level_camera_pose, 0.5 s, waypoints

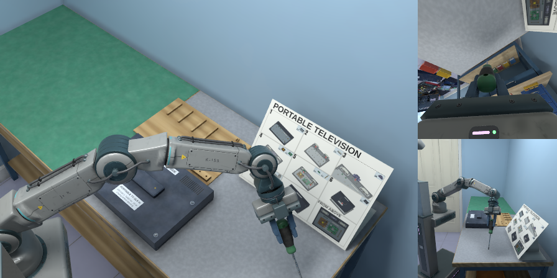R 198 1088 620, 33 83 -45, 92 -19 33, 31. Base. Camera 1286, -1 75 66, 100 1 0
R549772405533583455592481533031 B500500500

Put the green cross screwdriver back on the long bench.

R547795411549561438578500562022 B500500501
